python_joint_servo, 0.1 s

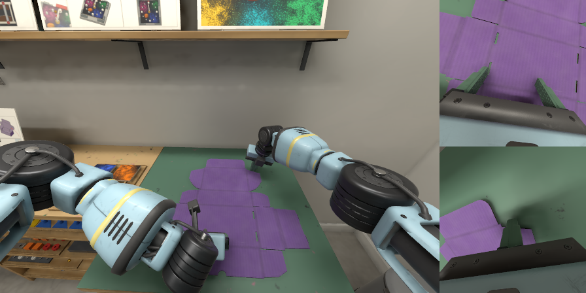R joints 112 6 -94 30 95 -67 31, 736 -128 18, 22 17 -96, -13 -97 -21, 0. L joints 121 19 -114 129 44 -86 118, 432 53 18, 58 -1 -82, -1 -100 0, 100. Torso joints 384. Base. Head 2 34. Camera 210 3 486, 83 3 -56, 4 -100 0
right.servo_j([1.963, 0.107, -1.634, 0.515, 1.662, -1.170, 0.546])
right.gripper.move(0.000)
left.servo_j([2.113, 0.326, -1.987, 2.247, 0.774, -1.495, 2.059])
left.gripper.move(0.100)
torso.move(0.384)
base.move(0.000, 0.000, 0.000)
head.move(0.039, 0.590)

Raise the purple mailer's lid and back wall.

right.servo_j([1.922, 0.181, -1.482, 0.517, 1.792, -1.168, 0.416])
left.servo_j([2.094, 0.325, -1.997, 2.225, 0.765, -1.480, 2.069])
head.move(0.038, 0.590)
